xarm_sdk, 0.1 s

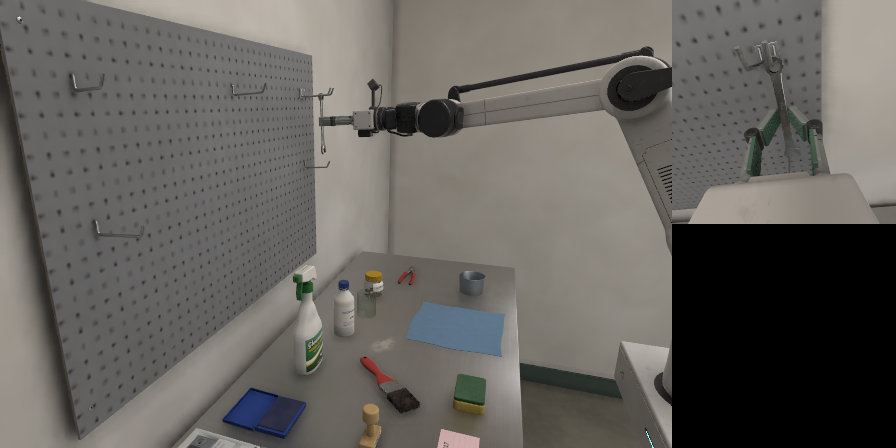R 940 -276 1452, 100 0 -4, 0 -100 0, 13. Camera 448 927 1500, 34 -90 -26, -94 -35 -1
arm.set_servo_cartesian([940.4, -275.8, 1452.3, -173.6, -87.5, -6.3])
arm.set_gripper_position(91)

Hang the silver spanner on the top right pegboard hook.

arm.set_gripper_position(282)
